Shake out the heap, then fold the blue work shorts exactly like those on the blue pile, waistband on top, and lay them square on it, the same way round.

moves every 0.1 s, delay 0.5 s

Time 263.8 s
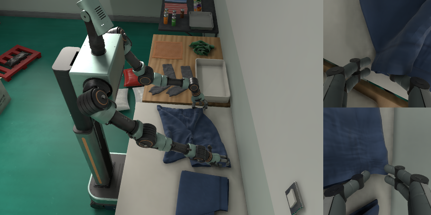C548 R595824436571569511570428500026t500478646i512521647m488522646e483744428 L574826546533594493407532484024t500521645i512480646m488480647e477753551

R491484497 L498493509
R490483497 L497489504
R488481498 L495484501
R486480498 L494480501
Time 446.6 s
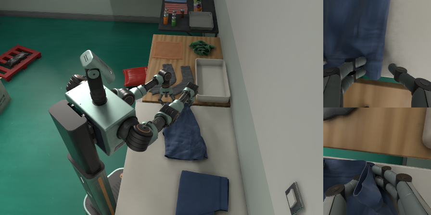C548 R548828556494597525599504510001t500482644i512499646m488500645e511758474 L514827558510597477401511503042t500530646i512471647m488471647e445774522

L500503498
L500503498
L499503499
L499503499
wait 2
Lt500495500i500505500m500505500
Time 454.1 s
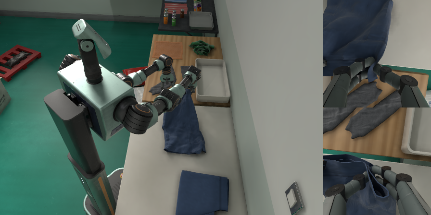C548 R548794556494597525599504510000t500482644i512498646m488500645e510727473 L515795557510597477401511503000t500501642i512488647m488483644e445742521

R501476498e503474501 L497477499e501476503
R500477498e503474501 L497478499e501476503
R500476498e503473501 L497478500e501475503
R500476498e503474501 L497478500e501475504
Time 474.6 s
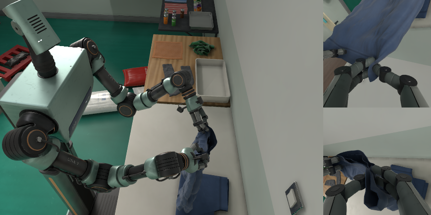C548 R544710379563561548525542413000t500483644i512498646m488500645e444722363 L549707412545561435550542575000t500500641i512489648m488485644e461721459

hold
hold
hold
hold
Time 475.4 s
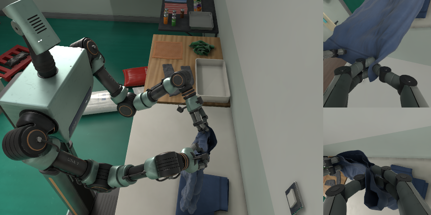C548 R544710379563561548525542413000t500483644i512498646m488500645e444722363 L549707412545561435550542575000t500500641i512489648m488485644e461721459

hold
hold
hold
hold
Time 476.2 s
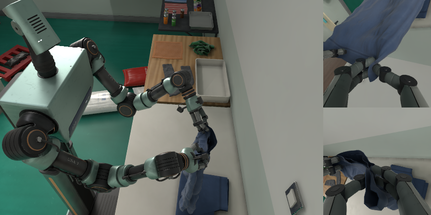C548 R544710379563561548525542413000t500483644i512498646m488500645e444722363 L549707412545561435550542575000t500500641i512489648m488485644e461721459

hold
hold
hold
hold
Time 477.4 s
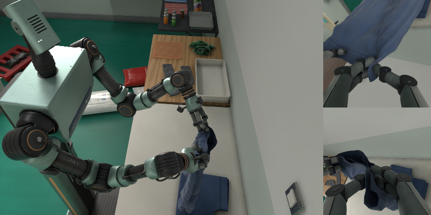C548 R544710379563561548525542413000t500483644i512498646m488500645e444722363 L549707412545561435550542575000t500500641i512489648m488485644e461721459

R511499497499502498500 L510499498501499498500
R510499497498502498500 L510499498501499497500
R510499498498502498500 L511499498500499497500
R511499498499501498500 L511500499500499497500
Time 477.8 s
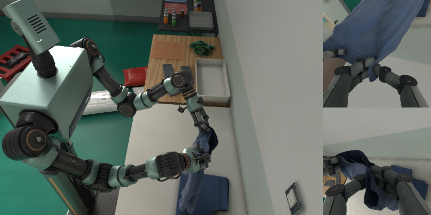C548 R546710379564561547525542413000t500483644i512498646m488500645e445722363 L551707412546561435551542576000t500500641i512489648m488485644e462721459

R513499498499501497500 L512500499501499497500
R513500497498502497500 L513500498501498497500
R513500497498502497500 L514500497501498497500m500516493
R514499497498502497500 L514500497501499497500
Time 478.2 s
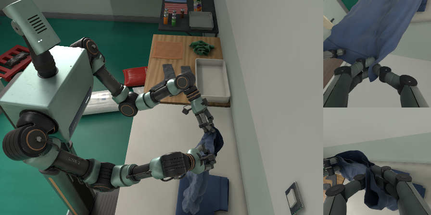C548 R551710378566560544524539411000t500483644i512498646m488500645e447720363 L556707411549560437551539577000t500500641i512489648m488485644e464719458

R514499497498502498500 L514500497501499496500
R514499497498502498500 L515500498501498496500
R514499497498502497500 L515500498501498497500
R515500497498503497500 L515500497501499496500
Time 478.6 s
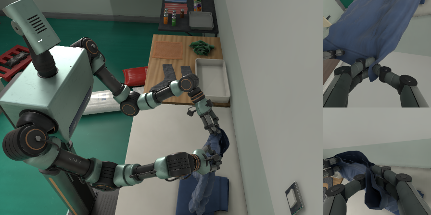C548 R557711377569559542524536410000t500483644i512498646m488500645e449719363 L562708410553559439551536578000t500500641i512489648m488485645e466718457

R515500497498503497500 L515500497500499496500
R514499497498503497500 L515500498500498497500
R512499498498504497500 L515500498501498496500
R512499497498504497500 L514501498501499496500
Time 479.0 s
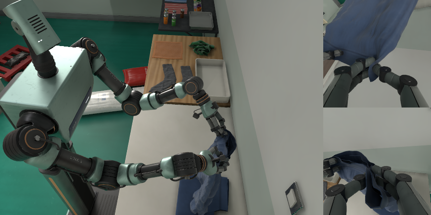C548 R564711376572557538523533408000t500483644i512498646m488500645e452716363 L569709409557557441551532580000t500500641i512489648m488485645e468715456

R512499497498503497500 L513500498501499497500
R512499497498503497500 L513500498501499497500
R511499497498503498500 L513500498501499497500
R510499497498503498500 L512500498501499497500
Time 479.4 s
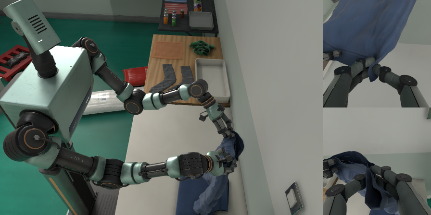C548 R571712374576555534521529407000t500483644i512498646m488500645e455714363 L577709408560555442551529581000t500500641i512489648m488484645e471712456

R509499497498503498500 L510500499501499497500
R508499498498503498500 L509500499500499497500
R508498498498503498500 L509500499500499497500
R508499498499503498500 L509500499
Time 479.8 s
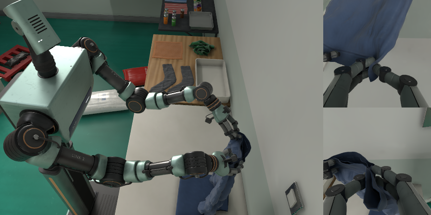C548 R577712373580553529517526405000t500483644i512498646m488500645e457711364 L584710406564553444551525582000t500500641i512489648m488484645e474709455

R507500498499502498500 L509499499501499498500
R506499498499502498500 L508500499501499498500
R503498498 L504499500
L500498501
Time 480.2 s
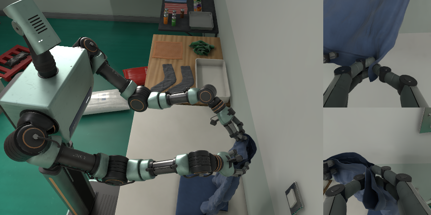C548 R583712372582551524514522404000t500483644i512498646m488500645e459709364 L589711405566551445551523583000t500500641i512489648m488484645e476706455

hold
hold
hold
hold
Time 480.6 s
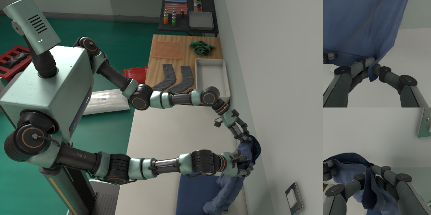C548 R587713371585549520511520403000t500483644i512498646m488500645e460707365 L594712404568550446551520584000t500500641i512489648m488484645e479703455

hold
hold
hold
hold
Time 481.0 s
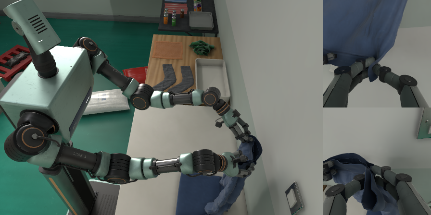C548 R587713371585549520511520403000t500483644i512498646m488500645e461707365 L595712404568549446551520584000t500500641i512489648m488484645e479703455

hold
hold
hold
hold
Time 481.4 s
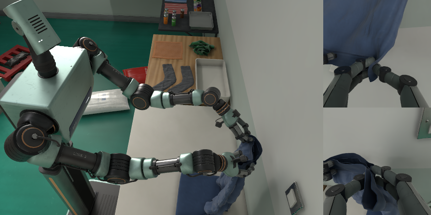C548 R587713371585549520511520403000t500483644i512498646m488500645e461707365 L595712404569549446551520584000t500499641i512489648m488484645e479703455

hold
hold
hold
hold
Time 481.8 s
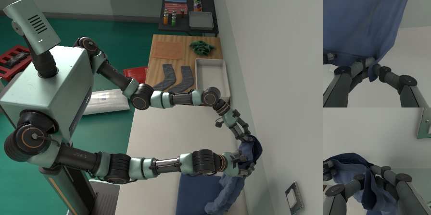C548 R587713371585549520511520403000t500483644i512498646m488500645e461707365 L595712404569549446551520584000t500500641i512489648m488484645e479703455

hold
R501503498499501500500 L502503501500499499500
R505507497 L505507500
R505508497499501500500 L505508500
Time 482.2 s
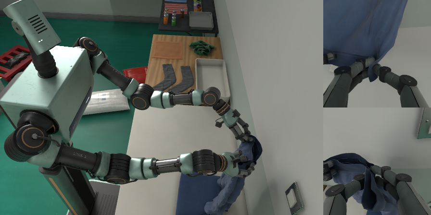C548 R587713371585549520511520403000t500483644i512498646m488500645e461707365 L595712404569549446551520584000t500499641i512489648m488484645e479703455

R504507497 L504508500501499500500
R501507498 L501507501
R497507499500500501500 L498506502500499501500
R493507500501499502500 L494506503500500502500
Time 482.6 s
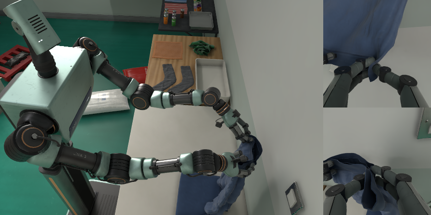C548 R588713371585549519511520403000t500483644i512498646m488500645e461706365 L595712404569549447551520584000t500499641i512489648m488484645e479702455

R491506500501499502500 L491506504500500502500
R488506501501499503500 L488506504500500503500
R486506501501498503500 L486507505500500503500
R486506502501498503500 L485507505500500503500
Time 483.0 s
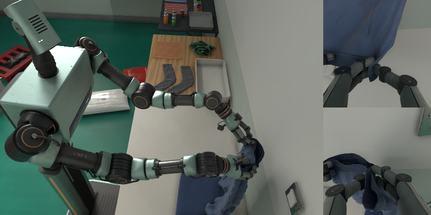C548 R591717370585549518510519402000t500483644i512498646m488500645e462705364 L598716404570549448550519584000t500499641i512489648m488484645e480701454

R486506502502498503500 L485507505500500503500
R486507502502499503500 L486506505500500504500
R486508501502499504500 L486507504500501505500
R486507501502498505500 L486508505500501505500
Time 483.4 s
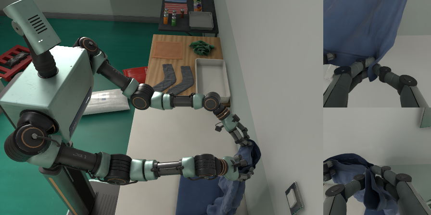C548 R588720371583552520511520403000t500483644i512498646m488500645e461707364 L595720404568552447550521584000t500499641i512489648m488484645e479703455

R486508502502498505500 L486508505500500505500
R485508502502499505500 L485509505500500505500
R485507502502499505500 L485507505500501505500
R484508502502498505500 L484508505500501505500
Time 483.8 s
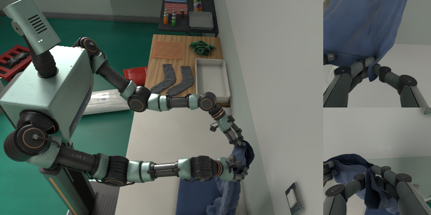C548 R583724372580555524513523404000t500483644i512498646m488500645e458710364 L590723406565555447549523584000t500499641i512489648m488484645e475708455

R484509502502498505500 L484509505500500505500
R485509502502499505500 L484509505500500506500
R485509503502499505500 L485510505500501506500
R484510503502498505500 L485510506500501505500
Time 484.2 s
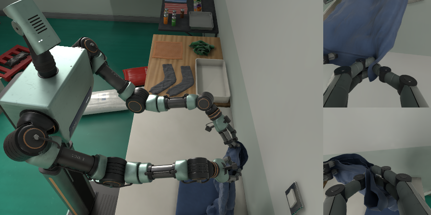C548 R578727373576559527513527405000t500483644i512498646m488500645e456712364 L584727407560559447548527584000t500499641i512489648m488484645e473711456

R484510503502498505500 L484511506500500505500
R484510502502499506500 L485510505500500506500
R485510502502499506500 L485510505500500506500
R486510503502499505500 L485510506500500505500
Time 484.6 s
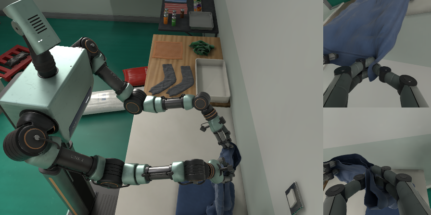C548 R572732374571563530513530406000t500483644i512498646m488500645e453715364 L578731408555563446546530583000t500499641i512489648m488484645e470714457

R485511503502499505500 L485511506500500505500
R485511503502499505500 L485511505500500506500
R485510502502499505500 L485511505500501506500
R485510502502499505500 L486510505500501505500
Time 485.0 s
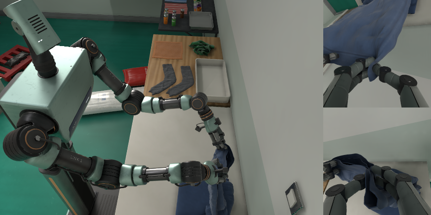C548 R566736376565568534513534407000t500483644i512498646m488500645e451717364 L573736410550567445545534583000t500499641i512489648m488484645e467716458

R486510502502499505500 L486510505500500505500
R486510502502499505500 L486510505500500505500
R487509502502499505500 L487509505500500505500
R486509502501499505500 L487510505500500505500
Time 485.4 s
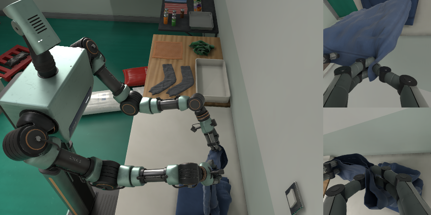C548 R561741377560571536512537408000t500483644i512498646m488500645e449719364 L567741411545571445542538583000t500499641i512489648m488484645e465719459

R487509502501499504500 L487509505501500505500
R487508502502500504500 L488508505501500505500
R487508502502500504500 L488508504500500504500
R488508502501500504500 L488509504500501504500
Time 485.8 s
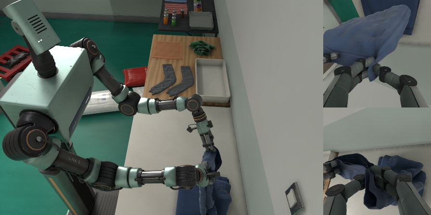C548 R556746378555574539511540409000t500483644i512498646m488500645e447721364 L562746413539573444540541582000t500499641i512489648m488484645e462721460

R488508502501500504500 L488509505500501504500
R489507502501500504500 L489508505500500504500
R489508502501499504500 L489507504500500504500
R489508501501499504500 L490507503501500504500
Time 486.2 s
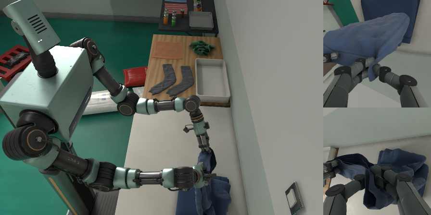C548 R552750380550576541509543410000t500483644i512498646m488500645e444722364 L557750414534576445537543582000t500499641i512489648m488484645e461722461

R488507501502500504500 L490507503501500504500
R489507501502500504500 L489507503500500504500
R489507501501500504500 L489507504500500504500
R489506501501500504500 L490506504500500504500
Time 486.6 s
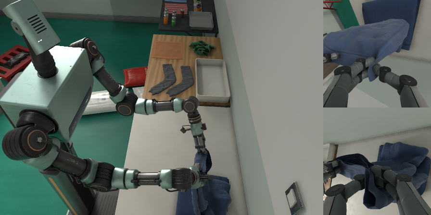C548 R548754381546578543507545411000t500483644i512498646m488500645e443723365 L553754415529578444536546582000t500499641i512489648m488484645e459724462

R490506502501500503500 L491506504500500503500
L494504503500500502500
R496501500
R497499499
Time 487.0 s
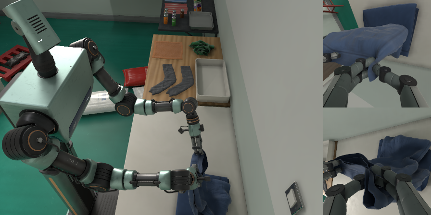C548 R544758382541580545505547412000t500483644i512498646m488500645e441724365 L549758416525579444533547582000t500499641i512489648m488484645e457725463

hold
hold
hold
hold
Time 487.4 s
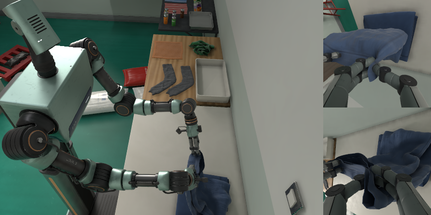C548 R541760382538581545503548412000t500483644i512498646m488500645e440725365 L547760417522580444532549582000t500499641i512489648m488484645e456726464

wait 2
R496502499501499500500 L496502502500500500500
R495506499501498499500 L494506503499500499500
R494508500502498497500 L493508503498500498500
R494509500502498497500 L493509504498500498500
R493510500502498497500 L493510504497500498500
R493511500502498497500 L493510504497500497500
R494511499502498497500 L493510504498500497500
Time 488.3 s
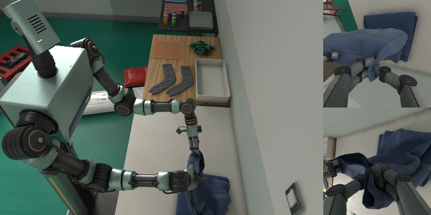C548 R541761382538580546504548413000t500483644i512498646m488500645e440725365 L546761417522580444532549581000t500499641i512489648m488484645e456726464

R494510499502498497500 L493509503498500498500
R494509499502498497500 L493509503498500498500t500479486
R494507499502498497500 L494507503498500498500
L496504503
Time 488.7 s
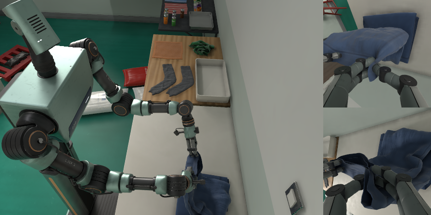C548 R539765383540577549509550414000t500483644i512498646m488500645e437727364 L544765417524577441533551580000t500499641i512489648m488484645e452728466

R497501499 Li500529485
hold
hold
hold
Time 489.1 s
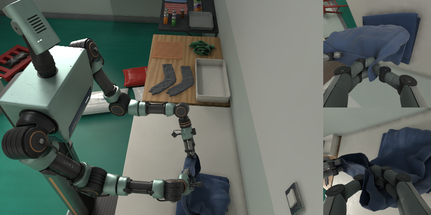C548 R538769383542574553513552416000t500483644i512498646m488500645e434729362 L542769418526574438535552578000t500499641i512489648m488484645e448730468

hold
B496500500
B483501500
B468503500
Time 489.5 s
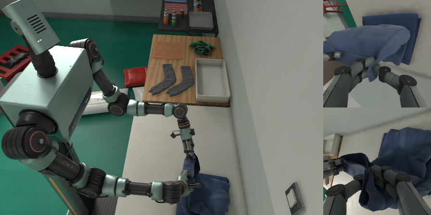C548 R537771383543573554515553416000t500483644i512498646m488500645e433729362 L542770418527573438536553577000t500499642i512488648m488484645e447731468

B459504500
B461504500
B474502500
hold
hold
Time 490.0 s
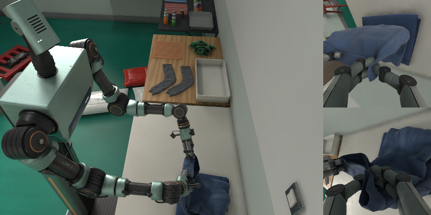C548 R536771383542573554515553416000t500483644i512498646m488500645e430729362 L541771418527573438536553577000t500499642i512488648m488484645e444731469

hold
hold
hold
hold
